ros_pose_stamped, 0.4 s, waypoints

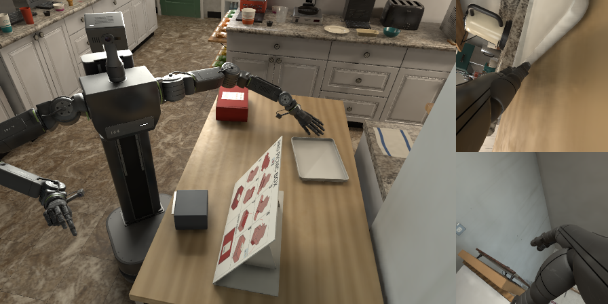R 522 -282 1008, 91 14 -40, 40 0 91, 81, tips 12 -10 103, 20 87 105, 5 90 105, -8 34 55, -18 33 50. L 309 808 874, 9 43 -90, -97 -17 -18, 24, tips 47 -87 63, 23 -120 81, 4 -127 89, -15 -121 82, -34 -103 71. Base. Camera 1213 -161 1757, -67 38 -63, 48 88 3
right_pose: {position: {x: 0.5219, y: -0.2819, z: 1.0082}, orientation: {x: 0.564, y: 0.618, z: 0.427, w: 0.343}}
right_gripper: {position: 0.0806}
right_thumb: {thumb_x: 0.0124, thumb_y: -0.0104, thumb_z: 0.1031}
right_index: {index_x: 0.0200, index_y: 0.0874, index_z: 0.1049}
right_middle: {middle_x: 0.0054, middle_y: 0.0897, middle_z: 0.1054}
right_ring: {ring_x: -0.0082, ring_y: 0.0338, ring_z: 0.0555}
right_little: {little_x: -0.0176, little_y: 0.0334, little_z: 0.0500}
left_pose: {position: {x: 0.3086, y: 0.8085, z: 0.8742}, orientation: {x: -0.757, y: 0.613, z: 0.100, w: 0.201}}
left_gripper: {position: 0.0236}
left_thumb: {thumb_x: 0.0465, thumb_y: -0.0871, thumb_z: 0.0629}
left_index: {index_x: 0.0227, index_y: -0.1201, index_z: 0.0811}
left_middle: {middle_x: 0.0036, middle_y: -0.1266, middle_z: 0.0887}
left_ring: {ring_x: -0.0149, ring_y: -0.1213, ring_z: 0.0822}
left_little: {little_x: -0.0339, little_y: -0.1034, little_z: 0.0711}
base: {forward: 0.0000, left: 0.0000, turn_left: 0.000}

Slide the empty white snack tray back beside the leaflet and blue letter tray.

right_pose: {position: {x: 0.5221, y: -0.2820, z: 1.0081}, orientation: {x: 0.564, y: 0.618, z: 0.427, w: 0.343}}
right_thumb: {thumb_x: 0.0124, thumb_y: -0.0107, thumb_z: 0.1037}
right_index: {index_x: 0.0202, index_y: 0.0889, index_z: 0.1043}
right_middle: {middle_x: 0.0053, middle_y: 0.0893, middle_z: 0.1054}
right_ring: {ring_x: -0.0083, ring_y: 0.0339, ring_z: 0.0549}
right_little: {little_x: -0.0173, little_y: 0.0334, little_z: 0.0501}
left_pose: {position: {x: 0.3415, y: 0.7878, z: 0.8625}, orientation: {x: -0.758, y: 0.613, z: 0.100, w: 0.201}}
left_thumb: {thumb_x: 0.0470, thumb_y: -0.0869, thumb_z: 0.0621}
left_index: {index_x: 0.0222, index_y: -0.1196, index_z: 0.0814}
left_middle: {middle_x: 0.0036, middle_y: -0.1290, middle_z: 0.0852}
left_little: {little_x: -0.0342, little_y: -0.1041, little_z: 0.0705}
